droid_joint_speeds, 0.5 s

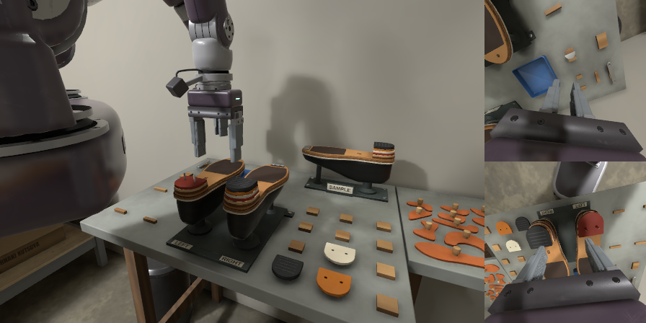R joints -35 17 26 113 0 24 4, 327 -4 210, 0 0 -100, -52 85 0, 74. L joints 15 39 22 82 -1 38 -17, 496 304 178, 0 1 -100, 5 100 1, 24. Torso joints 800. Base. Camera 107 -452 359, 50 80 -32, 85 -53 -1

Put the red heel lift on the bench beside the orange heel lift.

[-0.36, 0.23, 0.14, -0.09, -0.01, -0.27, 0.36, 0.21, 0.00, 0.00, 0.00, 0.00, 0.00, 0.00, 0.00, 0.75, 0.000, 0.000, 0.000, 0.000]
